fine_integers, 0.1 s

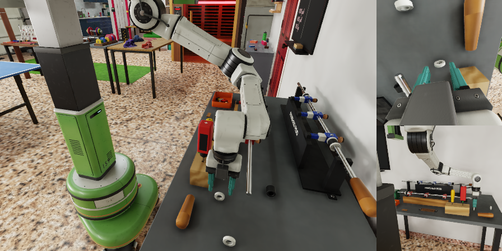R 673 -313 876, 0 0 -100, -100 1 0, 50. Base. Camera 693 -782 1366, -23 83 -50, 96 26 0
67274,-31306,87640,22152,-22265,45,5006,0,0,0

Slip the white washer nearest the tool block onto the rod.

67195,-31333,87204,22157,-22263,46,5005,1,1,1
